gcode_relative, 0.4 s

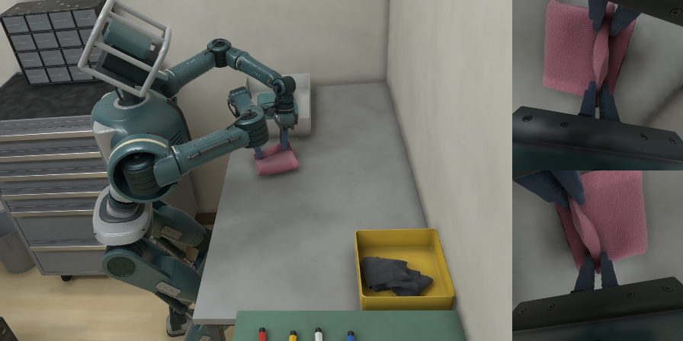R 369 126 836, 16 -21 -97, 3 -98 22, 11. L 460 142 840, -13 -21 -97, -6 98 -21, 8. Base. Camera 280 -1268 1769, 4 81 -58, 98 -14 -12

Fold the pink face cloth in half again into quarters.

T1 G91 G1 X-0.1 Y0.8 Z-1.7 A0.0 B0.0 C0.0 S6.3
T2 G91 G1 X0.1 Y0.5 Z-2.1 A0.3 B-0.1 C0.0 S4.4
